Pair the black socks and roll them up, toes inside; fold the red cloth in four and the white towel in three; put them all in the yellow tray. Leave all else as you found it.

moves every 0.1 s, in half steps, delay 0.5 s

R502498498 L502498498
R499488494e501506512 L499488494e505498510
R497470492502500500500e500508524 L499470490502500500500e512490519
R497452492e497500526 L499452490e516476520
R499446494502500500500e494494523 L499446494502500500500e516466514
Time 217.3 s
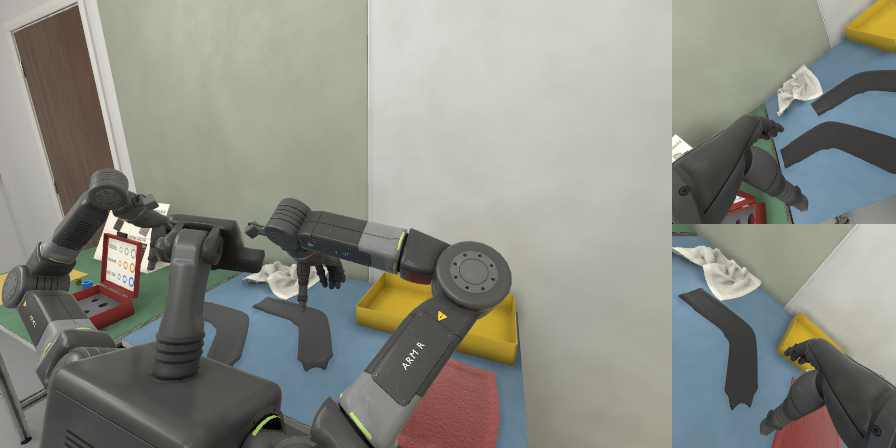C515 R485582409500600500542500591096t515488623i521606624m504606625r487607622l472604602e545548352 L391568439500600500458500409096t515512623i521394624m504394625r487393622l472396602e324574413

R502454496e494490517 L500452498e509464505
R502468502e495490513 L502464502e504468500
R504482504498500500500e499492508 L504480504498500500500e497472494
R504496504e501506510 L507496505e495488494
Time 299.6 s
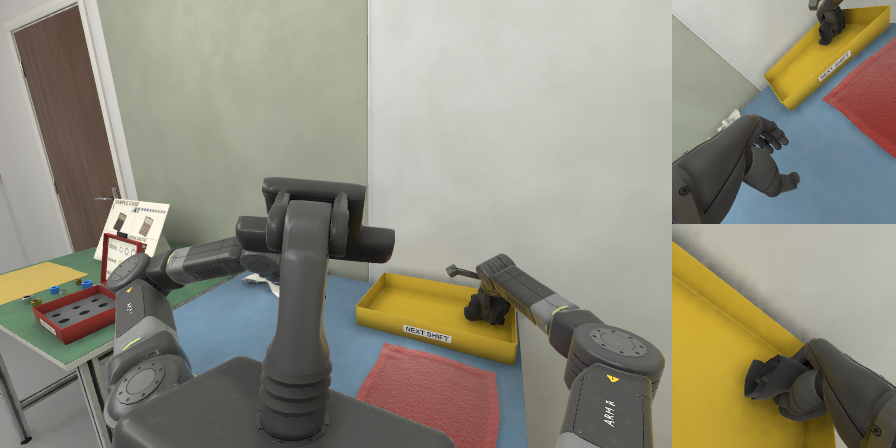C515 R602621448505599511545488588009t512527625i521551626m504551626r487548622l472589609e593578342 L481594406500600500446500416044t515483624i521424625m504423625r487423622l473421610e393567402

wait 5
Rt504507499i500502500m500503500r499506501l500502499
Rt503490501i500523503m500517502r497520503l501503499
Rt503474500i500537501m500535501r497539501
Rt502472499i500542498m500535499r501540498l500508497
Rt501478498i500527496
Rt501486497i500515496m500513497r501510498
Rt500497499i500506497m500506499r501504499
Rt500501500i500501499
Rt500503501
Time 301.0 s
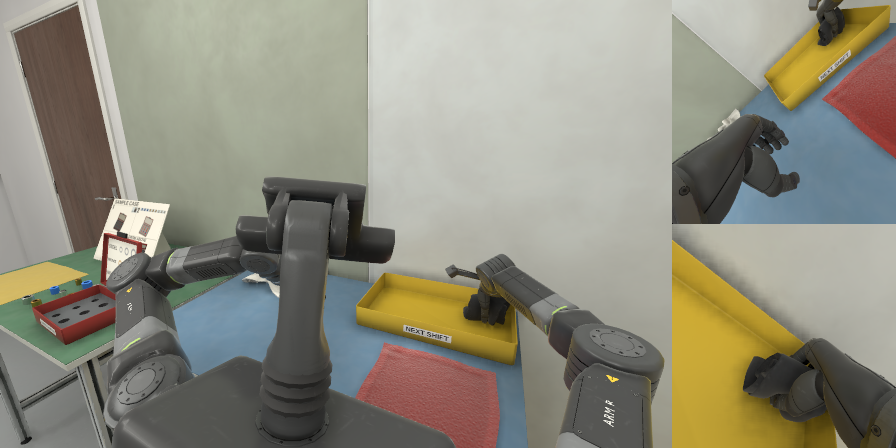C515 R602621448505599511545488588038t514517626i521569629m504570628r485570625l472591609e593578342 L481594406500600500446500416044t515483624i521424625m504423625r487423622l473421610e393567402

R500496496i500499500
hold
hold
R502496496
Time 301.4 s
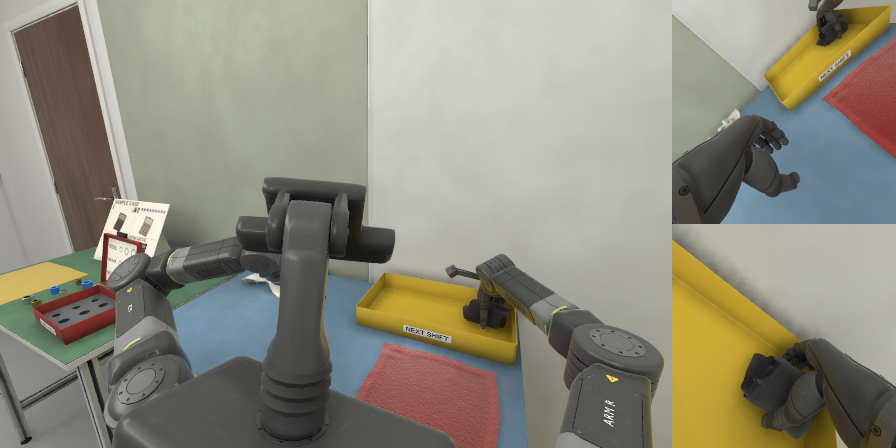C515 R602621448505599511546488588086t515494624i521596626m504594625r487595622l472597606e593578342 L481594406500600500446500416044t515483624i521424625m504423625r487423622l473421610e393567402

hold
R500496496
hold
R500496496
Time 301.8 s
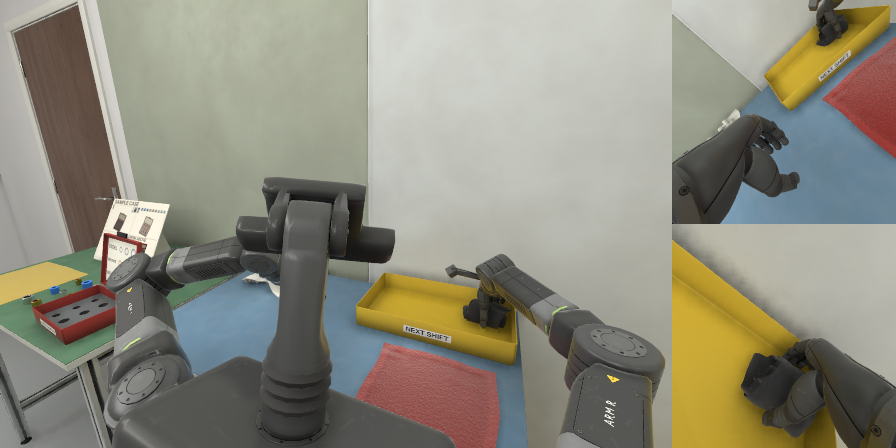C515 R602621448505599511545488588084t515497624i521596625m504596625r488597622l472597606e593578341 L481594406500600500446500416044t515483624i521424625m504423625r487423622l473421610e393567402

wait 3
R500496496
hold
R500496496
hold
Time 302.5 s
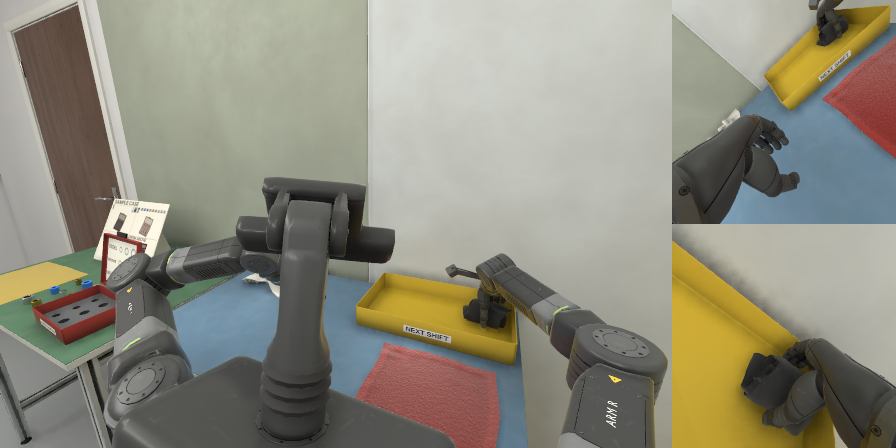C515 R602621447505599511546488588084t515497625i521596625m504596625r488597622l472597606e594578341 L481594406500600500446500416044t515483624i521424625m504423625r487423622l473421610e393567402

hold
R500496496
hold
R500496496
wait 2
R500496496
hold
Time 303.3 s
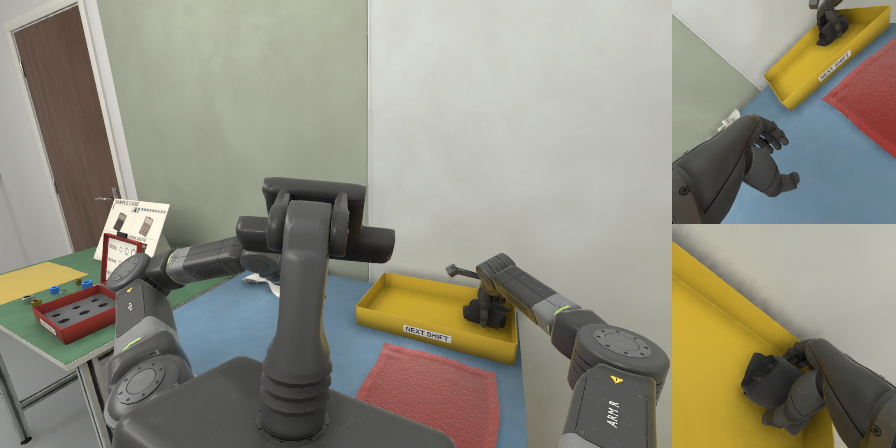C515 R602620447505599511546488588084t515497625i521596625m504596625r488597622l472597606e594577341 L481594406500600500446500416044t515483624i521424625m504423625r487423622l473421610e393567402

R500496496
R500496496
R500486496
R500470496502500500500
R498448496502500498500
R498430496504500498500
R493424487 L509498493
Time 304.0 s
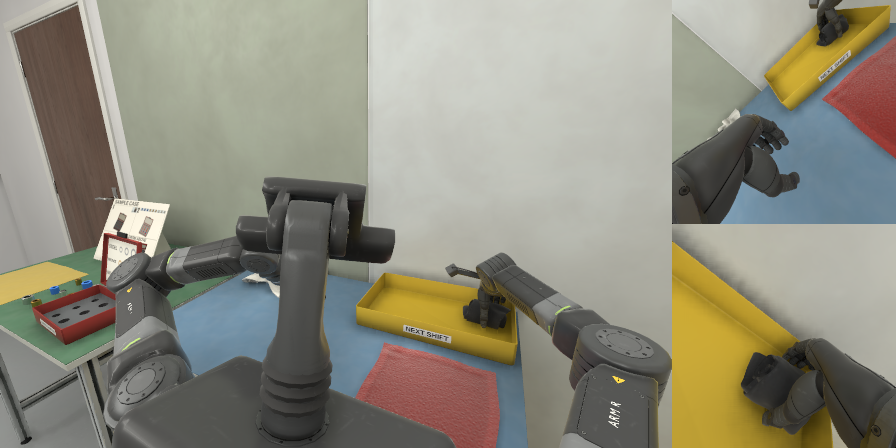C515 R602620447505599511546488588084t515497625i521596625m504596625r488597622l472597606e594577340 L481594406500600500446500416044t515483624i521424625m504423625r487423622l473421610e393567402

R487430473502498500500e512464481 L523500490500502500500
R475446448502496500500 L552500479500504500500
R462464422500494500500 L581502466500508500500
R452480400500492500500 L604502457500510500500
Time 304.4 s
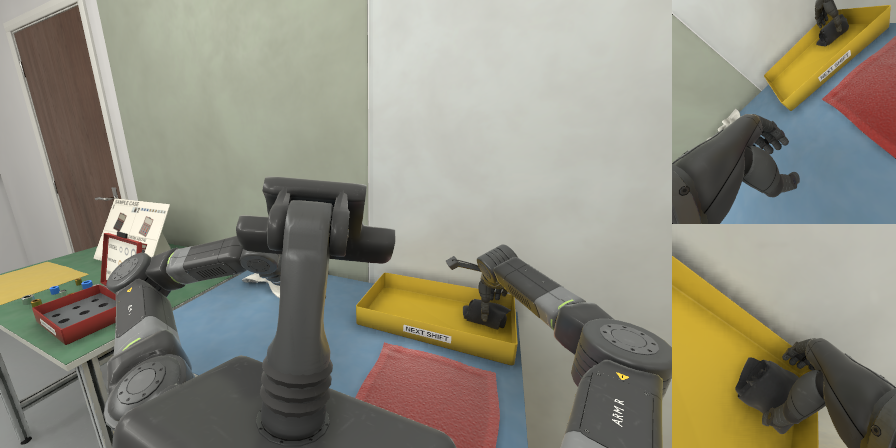C515 R602612446506599512545487588084t515497625i521596625m504596625r488597622l472597606e594575340 L481594406500600500446500416044t515483624i521424625m504423625r487423622l473421610e393567402

R442486389498492502500e548490423 L616504454500510500500e630470535
R438490384498490502500e542488421 L614506454500508500500
R437492380496490502500 L604506455502508500500
R438504382492490503500 L577512466502508498500
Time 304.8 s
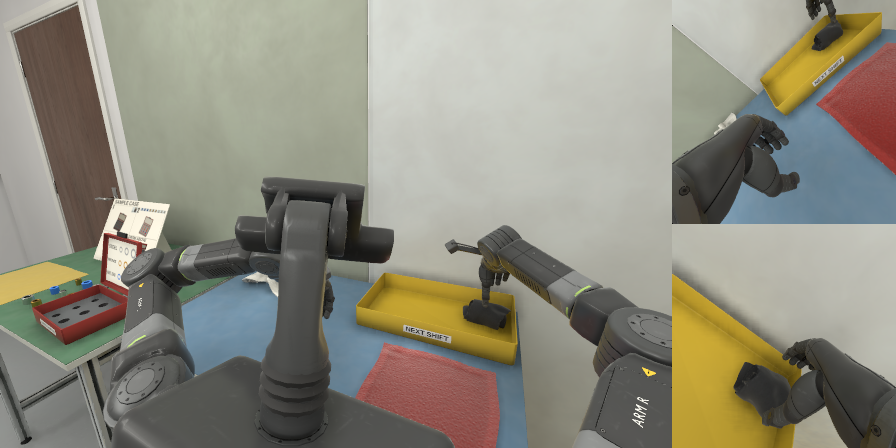C515 R597600439507599514544485589084t515497625i521596625m504596625r488597622l472597606e598568335 L488595404500600500445500417044t515483624i521424625m504423625r487423622l473421610e398566405

R438512384490492503500 L550518479
R440520386488492503500e519502446 L521522492500502498500
R442524387488490505500e515500446 L506526497
R442528389486490505500e513502450 L498526498
